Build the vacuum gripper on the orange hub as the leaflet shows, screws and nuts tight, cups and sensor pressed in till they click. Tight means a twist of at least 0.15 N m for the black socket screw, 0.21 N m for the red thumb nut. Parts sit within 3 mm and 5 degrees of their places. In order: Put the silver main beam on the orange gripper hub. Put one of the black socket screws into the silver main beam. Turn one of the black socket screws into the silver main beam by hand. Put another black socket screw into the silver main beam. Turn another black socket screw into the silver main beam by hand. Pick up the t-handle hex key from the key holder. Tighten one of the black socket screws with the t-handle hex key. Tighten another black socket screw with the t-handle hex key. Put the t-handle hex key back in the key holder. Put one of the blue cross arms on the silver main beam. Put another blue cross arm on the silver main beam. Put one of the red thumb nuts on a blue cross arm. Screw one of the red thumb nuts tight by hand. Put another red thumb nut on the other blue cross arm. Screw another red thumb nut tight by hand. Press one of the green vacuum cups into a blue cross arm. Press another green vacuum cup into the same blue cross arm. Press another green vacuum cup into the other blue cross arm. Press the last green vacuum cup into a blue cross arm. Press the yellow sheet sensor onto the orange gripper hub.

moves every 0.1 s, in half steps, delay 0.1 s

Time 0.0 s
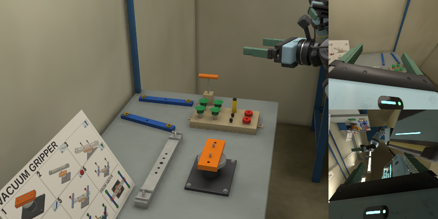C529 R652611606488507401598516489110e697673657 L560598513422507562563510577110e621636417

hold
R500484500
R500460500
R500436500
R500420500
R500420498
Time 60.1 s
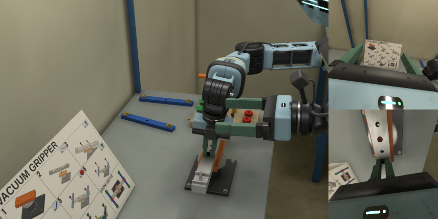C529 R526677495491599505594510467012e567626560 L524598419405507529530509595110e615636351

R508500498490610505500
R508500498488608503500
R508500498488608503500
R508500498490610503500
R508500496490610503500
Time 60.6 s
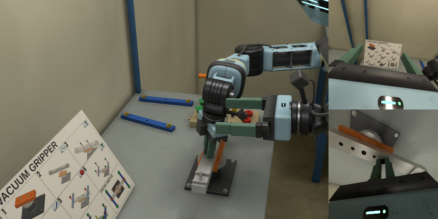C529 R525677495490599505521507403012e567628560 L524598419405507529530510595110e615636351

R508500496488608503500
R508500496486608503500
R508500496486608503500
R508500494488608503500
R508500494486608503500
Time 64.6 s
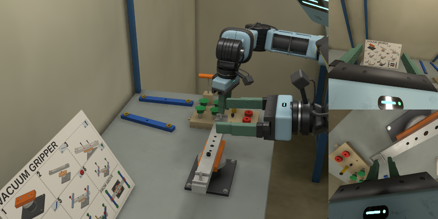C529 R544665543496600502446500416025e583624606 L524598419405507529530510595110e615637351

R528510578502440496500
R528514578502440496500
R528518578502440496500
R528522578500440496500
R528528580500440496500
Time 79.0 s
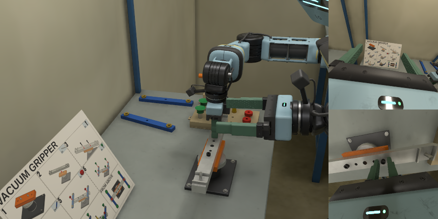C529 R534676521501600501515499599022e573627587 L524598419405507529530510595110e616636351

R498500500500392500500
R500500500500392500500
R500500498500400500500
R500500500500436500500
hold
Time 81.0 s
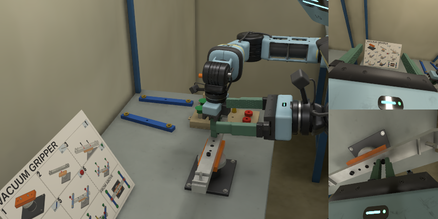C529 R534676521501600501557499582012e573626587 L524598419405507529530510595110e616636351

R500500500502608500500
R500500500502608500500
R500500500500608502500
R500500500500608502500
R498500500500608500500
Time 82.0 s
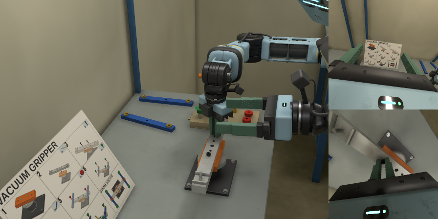C529 R534676521502600501557500418012e573626586 L524598419405507529530510595110e616636351

R498500500500610502500
R498500500500608502500
R498500500502608500500
R498500500502608500500
R498500500502608502500
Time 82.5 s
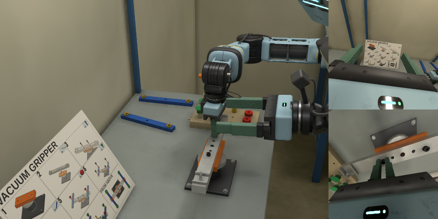C529 R534676521502600501450502413012e573627586 L524598419405507529530510595110e616636351

R498500500500608502500e500494502
R498500500500608500500
R498500500500608500500
R498500500500600502500
R498500500500564500500
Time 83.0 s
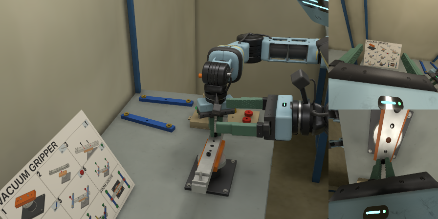C529 R534676521501600500400501495012e573627587 L524598419405507529530510595110e615636351

hold
hold
hold
R500500500500500502510
hold
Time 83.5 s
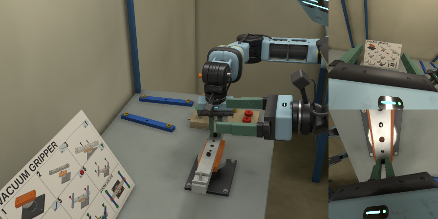C529 R534676521502600500401501514012e573627587 L524598419405507529530510595110e615636351

hold
R500500500
R500500500500474500500
R500500500500432500500
R500500500500402500500
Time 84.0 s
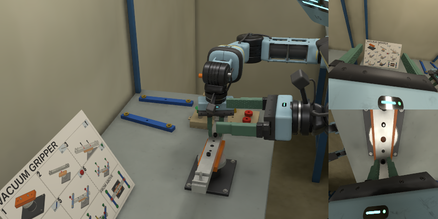C529 R534676521501600500400501500022e573627587 L524598419405507529530510595110e615636351

R500500500500394500500
R500500500500392500500
R500500500500392500500
R500500500500392500500
R500500500498392500500
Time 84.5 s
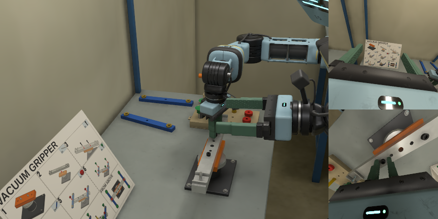C529 R534676521501600500446501416022e573627587 L524598419405507529530510595110e615636351

R500500500498392500500
R500500500500392502500
R500500500500392502500e500492500
R500500500500392500500
R500500500498392500500
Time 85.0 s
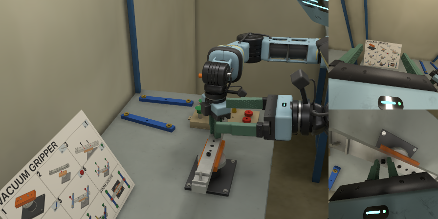C529 R534676521501600500543499410022e573627587 L524597419405507529530510595110e616636351

R500502500498392500500
R500500500500392500500
R500500500500392500500
R500500500498392502500
R500500500498392500500
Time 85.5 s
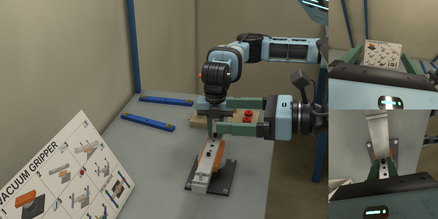C529 R534676521502600500599498489022e573627586 L524598419405507529530509595110e616636351

R500500500500392500500
R500500500500392500500
R500500500500392500500
R500500500500392500500
R500500500498392500500
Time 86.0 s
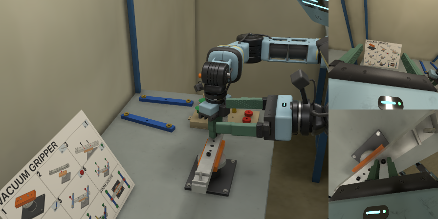C529 R534676521502600501561498579022e573627586 L524598419405507529530510595110e616636351

R500500500498392500500e502492504
R500500500500392502500
R500500500500392502500
R500500500500392500500
R500500500500392500500
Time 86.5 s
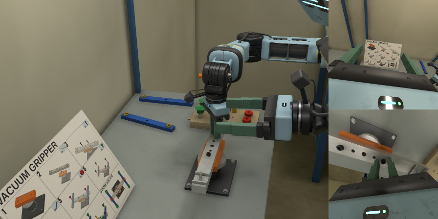C529 R534676521501600501465500594022e573626587 L524598419405507529530510595110e616636351

R500500500500416500500
R500500500500460500500
hold
hold
R500500500500500500478
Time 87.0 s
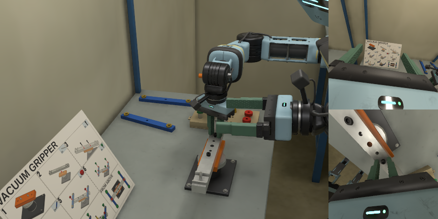C529 R534676521501600501426500567022e573626587 L524598419405507529530510595110e616636351

hold
hold
hold
R500500500500526500500
R500500500500568500500
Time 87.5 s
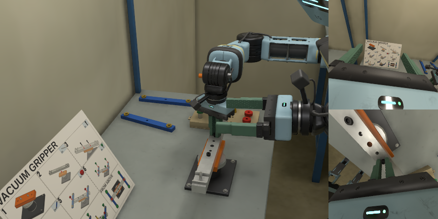C529 R534676521501600501427500568011e573626587 L524598419405507529530510595110e616636351

R500500500500598500500
R500500500500606500500
R500500500500608500500
R500500500500608498500
R500500500500608498500e500494500
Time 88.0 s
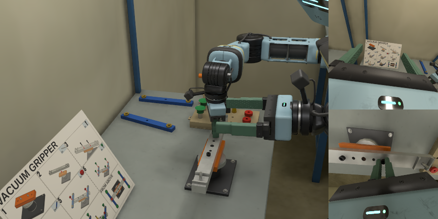C529 R534676521501600500510499599011e573627587 L524598419405507529530510595110e616636351

R500500500500608500500
R500500500502608500500
R500500500502608500500
R500500500500608500500
R500500498500608500500
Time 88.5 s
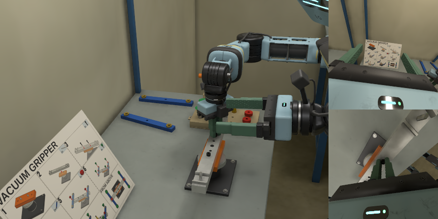C529 R534676521502600500590498544011e573626587 L524598419405507529530510595110e616636351

R500500498500608500500
R500500498500608500500
R500500500500608498500
R500500500500608498500
R498500500500608500500
